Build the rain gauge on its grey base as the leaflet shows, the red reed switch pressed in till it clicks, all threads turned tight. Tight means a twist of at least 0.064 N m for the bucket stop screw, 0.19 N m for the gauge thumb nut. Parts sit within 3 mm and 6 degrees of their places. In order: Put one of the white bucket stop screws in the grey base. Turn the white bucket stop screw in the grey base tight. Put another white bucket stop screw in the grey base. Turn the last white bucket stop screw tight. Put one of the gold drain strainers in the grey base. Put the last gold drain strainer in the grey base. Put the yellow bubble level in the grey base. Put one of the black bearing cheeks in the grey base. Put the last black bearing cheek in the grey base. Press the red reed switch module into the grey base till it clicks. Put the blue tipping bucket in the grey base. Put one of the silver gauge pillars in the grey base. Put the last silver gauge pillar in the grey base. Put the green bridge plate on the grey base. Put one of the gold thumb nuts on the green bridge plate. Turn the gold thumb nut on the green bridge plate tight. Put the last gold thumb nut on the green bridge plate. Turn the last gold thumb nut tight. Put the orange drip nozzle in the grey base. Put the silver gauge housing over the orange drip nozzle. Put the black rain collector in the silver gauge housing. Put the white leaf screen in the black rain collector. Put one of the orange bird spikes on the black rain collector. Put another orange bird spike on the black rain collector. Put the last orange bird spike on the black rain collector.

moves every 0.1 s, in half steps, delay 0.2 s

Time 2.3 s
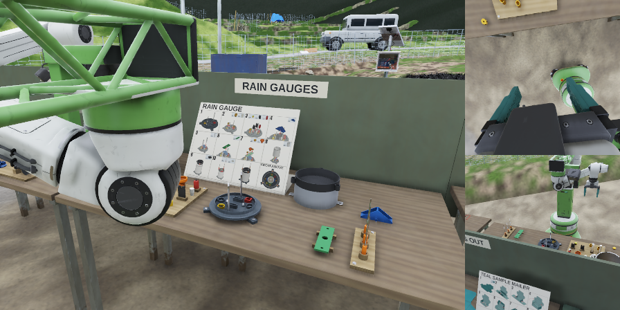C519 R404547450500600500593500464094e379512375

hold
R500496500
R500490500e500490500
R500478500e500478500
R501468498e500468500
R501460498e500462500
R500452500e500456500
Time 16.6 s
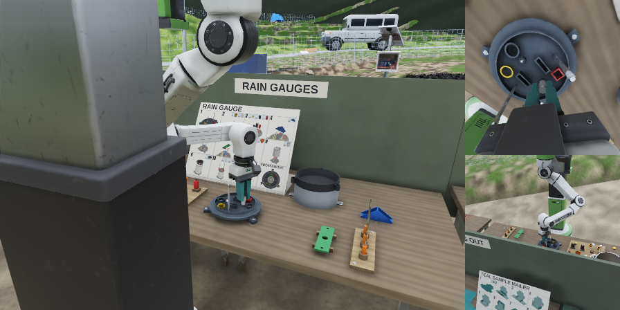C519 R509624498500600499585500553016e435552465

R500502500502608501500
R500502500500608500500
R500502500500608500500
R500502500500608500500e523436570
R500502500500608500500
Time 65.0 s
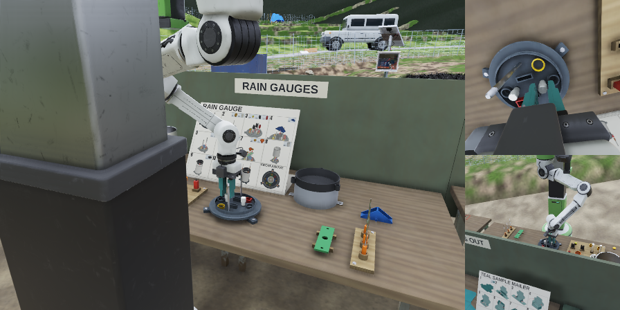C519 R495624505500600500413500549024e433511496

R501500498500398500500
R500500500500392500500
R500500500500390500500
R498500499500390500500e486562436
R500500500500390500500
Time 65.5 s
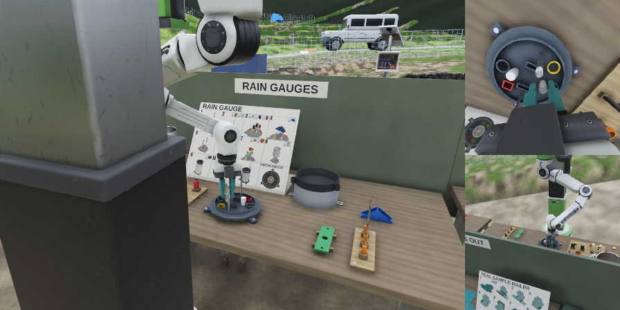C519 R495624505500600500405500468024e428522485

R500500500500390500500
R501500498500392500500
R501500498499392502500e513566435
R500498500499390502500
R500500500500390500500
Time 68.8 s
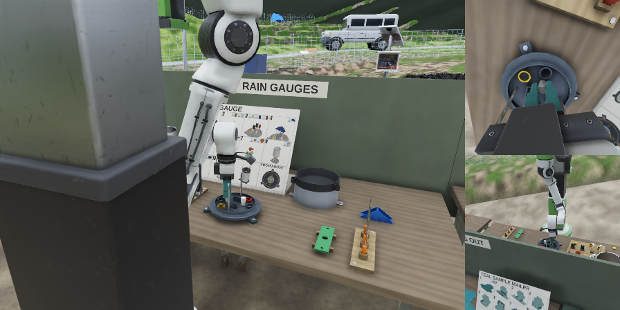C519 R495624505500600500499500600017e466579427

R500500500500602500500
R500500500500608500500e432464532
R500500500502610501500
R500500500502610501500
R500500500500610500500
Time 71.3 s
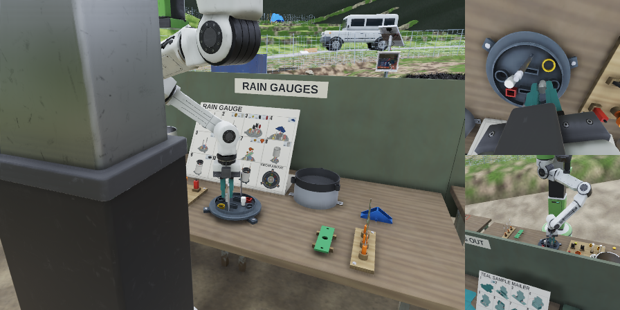C519 R495625505500600500401500514017e433511495

R500500500500526500500e502500501
hold
hold
hold
R500500500500500500510
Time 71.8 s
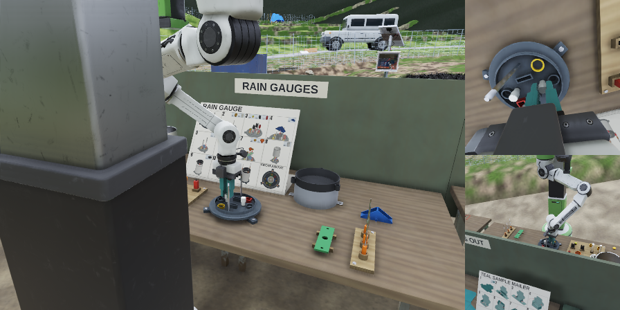C519 R495625505500600500416500554017e433511496

R500500500500500500507
hold
hold
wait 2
R501500498500492500500
R501500498500470500500
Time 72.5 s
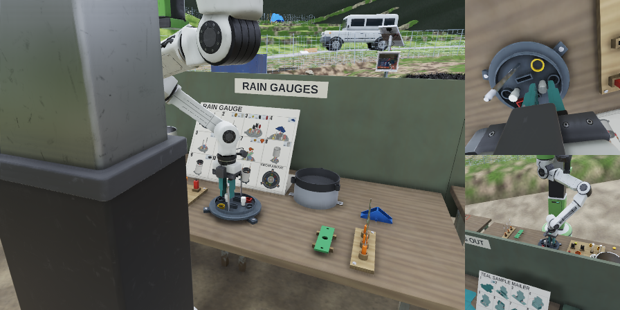C519 R495625505500600500416500554024e433511496

R500498500500446500500
R500498500500422500500
R500500500500406500500
R500500500500400500500
R500500500500400500500
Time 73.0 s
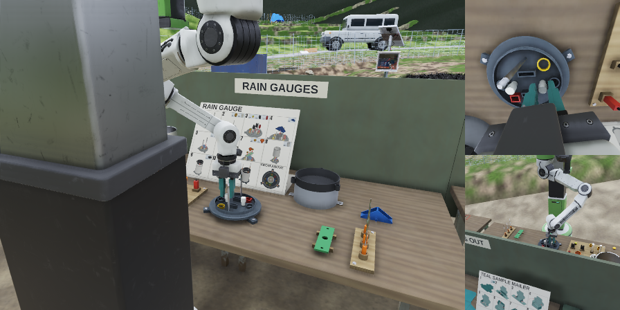C519 R495624505500600500402500520024e430516491

R501500498500400500500e486558440
R500500500500400500500
R500500500500398500500
R500500500499398502500
R500500500499400502500
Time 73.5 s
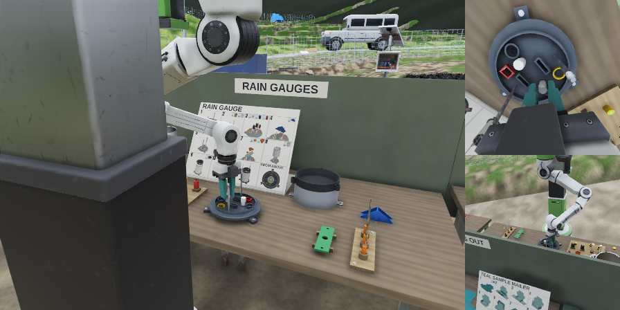C519 R495625505501600500426500433024e426531475

R501500498500400500500e513560440
R501500498502400501500
R500498500502400501500
R500500500499400502500
R500500500499400502500
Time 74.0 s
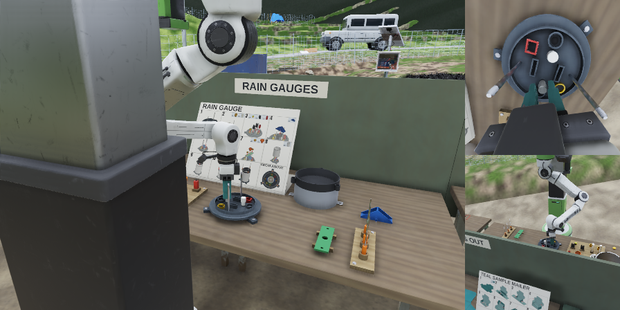C519 R495625504500600500511500401024e428546460

R500500500500400500500e540558442
R500500500500406500500
R500500500500424500500
R502500501500448500500
R500498500500476500500
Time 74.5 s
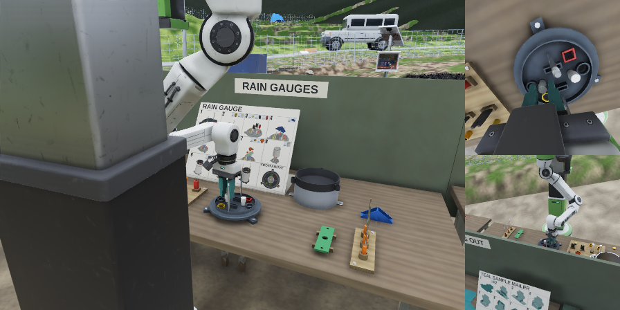C519 R495625505500600500586500449024e437561445

hold
hold
R502500501500500500490
hold
hold
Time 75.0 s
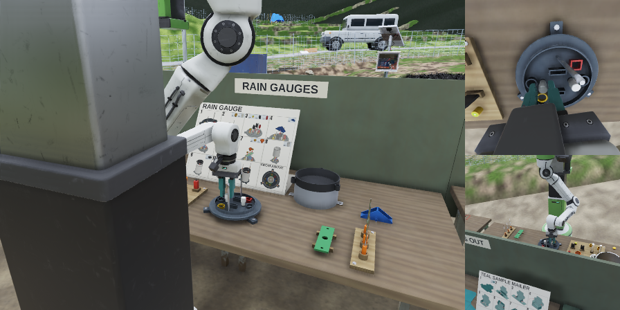C519 R495625505500600500596500471024e440564442

hold
R501500498500500500495
hold
R501500498500510500500
R501500498500530500500
R499500497500554500500
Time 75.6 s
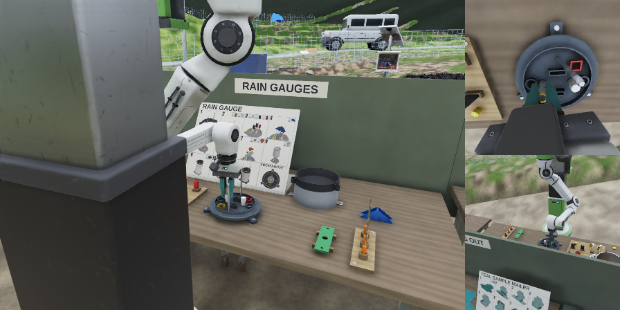C519 R495625505500600500596500470017e440564442

R499500497500580500500e464458540
R499500497499598502500
R499500497499604502500
R498500499500606500500e469442558
R498500499500606500500
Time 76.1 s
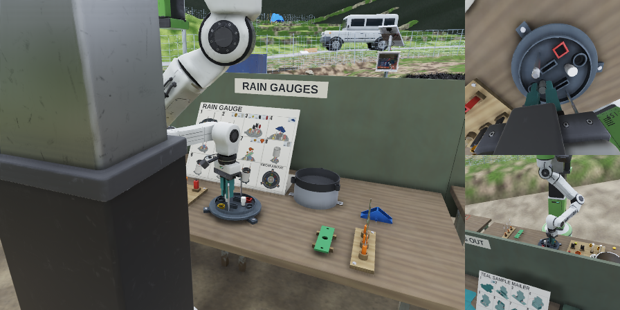C519 R495625505500600500557500418017e433555450

R498500499500606500500
R498500499499606502500
R498500499499606502500
R498500499500604500500
R498500499500604500500e501446555
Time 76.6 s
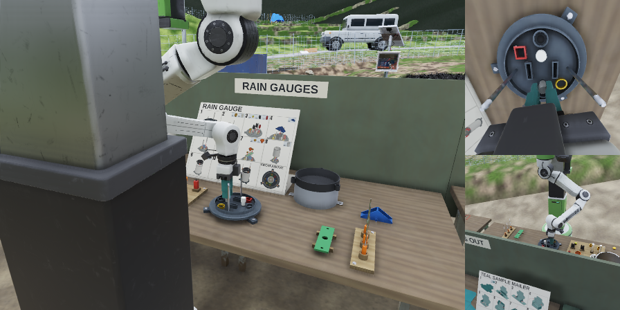C519 R495625505500600500463500407017e426539467

R498500499502606501500
R500500500502606501500
R500500500500604500500
R500500500500596500500
R500500500500578500500
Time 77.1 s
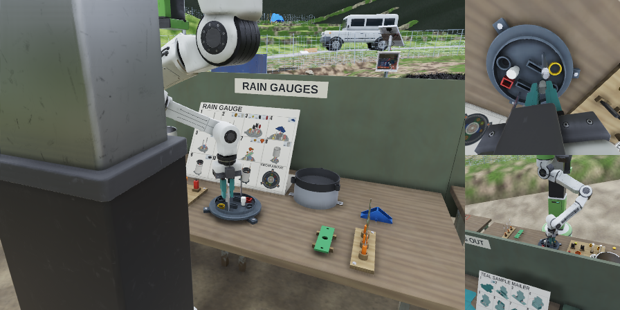C519 R495625505500600500402500479017e427524483

R500500500502558501500
R500500500502546501500e513484519
R500500500500540500500
R500500500500538500500
R500500500500536500500
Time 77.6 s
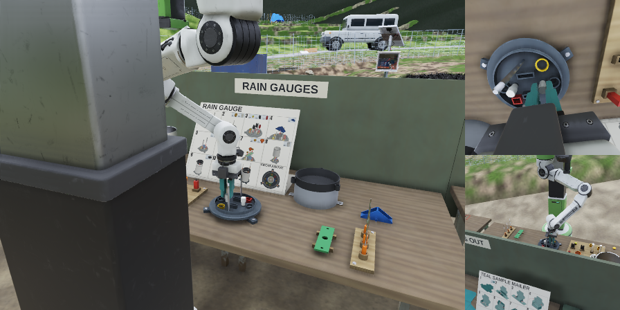C519 R495625505500600500408500539017e432514493

R500500500500536500500
R500500500500532500500
R500500500500518500500
hold
hold
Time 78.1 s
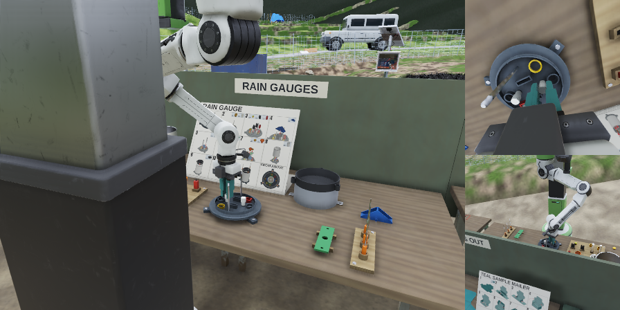C519 R495625505500600500424500565017e435509498

R500500500500502500510
R500500500500502500508
hold
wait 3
R500492500
R500480500e492492494
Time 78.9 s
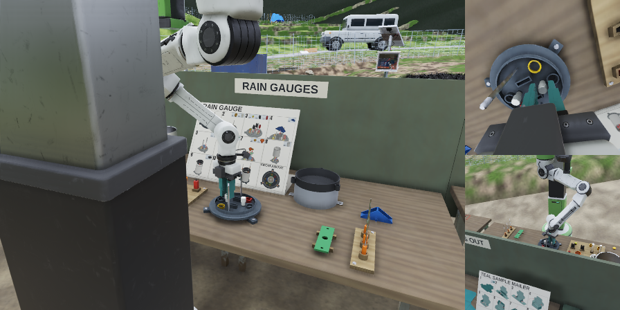C519 R495625505500600500425500566025e435509498

R497468501500498500509e480492482
R491464500500492500500e466500464
R479468503500484500500e463504456
R461480508500474500500e455512441
R443488513500462500500e447518425
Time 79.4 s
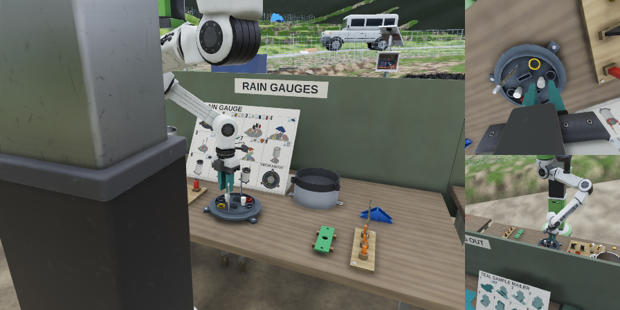C519 R493618505500600500422500563025e431507495

R422490517500448500500e447506420
R409488520500438500500
R399488523500432500500
R394488524500428500500
R392486523500426500500
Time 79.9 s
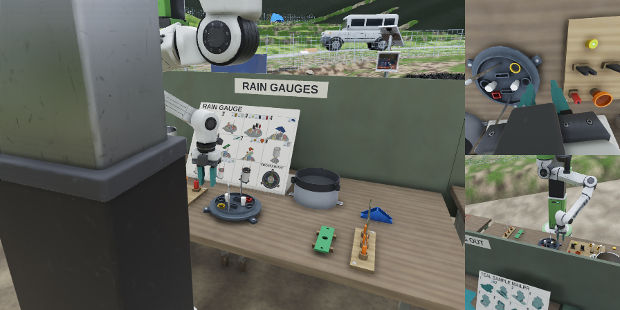C519 R474614509500600500403500523034e418508476

R394486524500428500500
R393486525500428500500
R394488524499428502500
R394486524499428502500
R394486524502428501500
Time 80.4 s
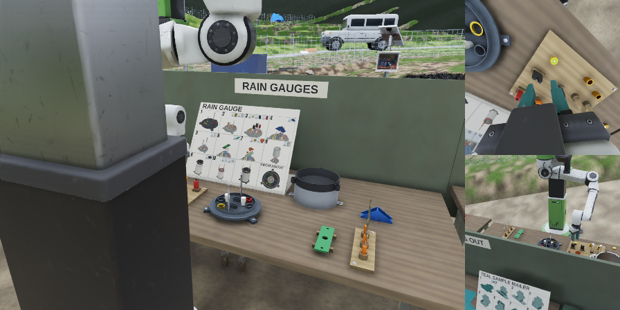C519 R445611516500600500410500456034e410506458

R394486524502428501500e496502480
R396488524500430500500e499500493
R399488523500432500500
R407490521500438500500
R424496517499448502500
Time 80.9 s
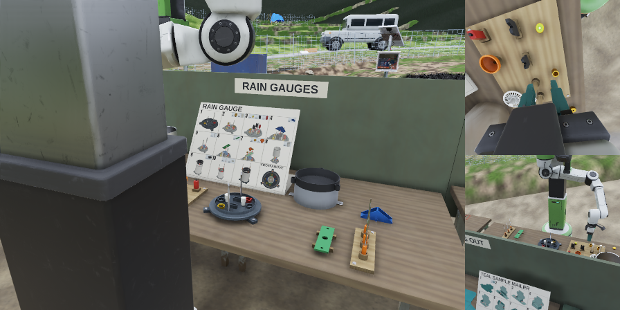C519 R416607522500600500457500410034e408507451

R443510513499460502500
R461532508501472503500
R475554506502484501500e513536515
R489566504e516540518
R497564501
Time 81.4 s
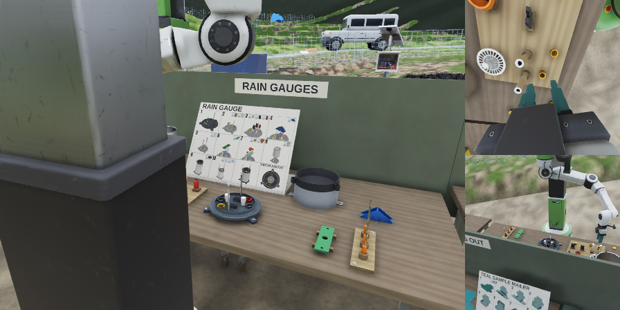C519 R400611526500600500496500400034e410512453

R501548498499500502500
R501528498
R500512500
R500506500
hold
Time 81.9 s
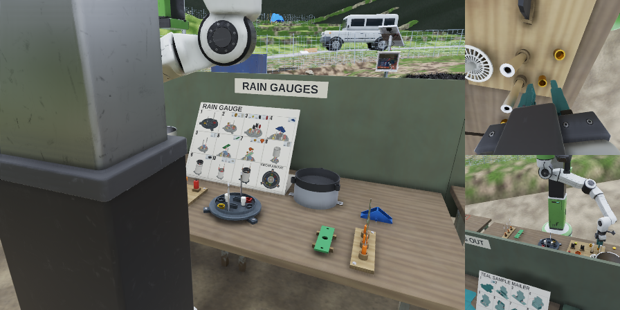C519 R399624526500600500497500400034e414522457

hold
hold
R500512500
R500524500
R500528500
R498522499500500500482
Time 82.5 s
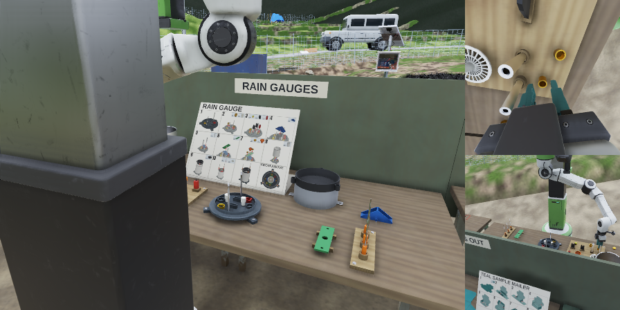C519 R399625526500600500497500400034e414523458

R500514500
R500504500
hold
hold
hold
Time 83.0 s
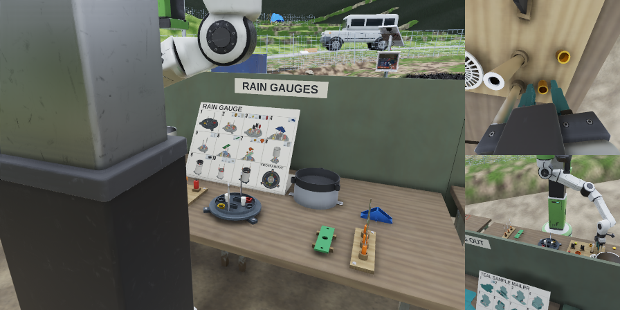C519 R399630526500600500497500400033e416527459

R500500500500500500493
hold
R500496500
R500484500
R500466500
R500444500e480458486
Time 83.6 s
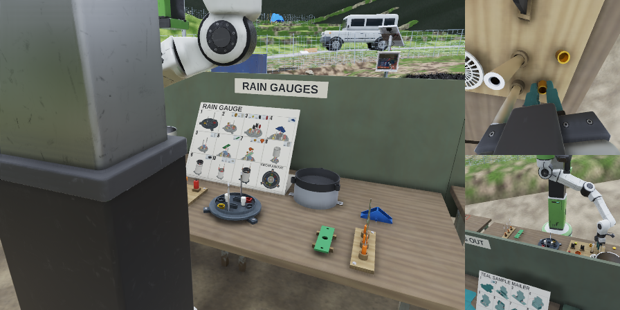C519 R399630526500600500497500400019e416527459

R502426501e477446483
R508416497e476440480
R520418494501502498500e478440476
R542440491501504498500
R564466486500504500500
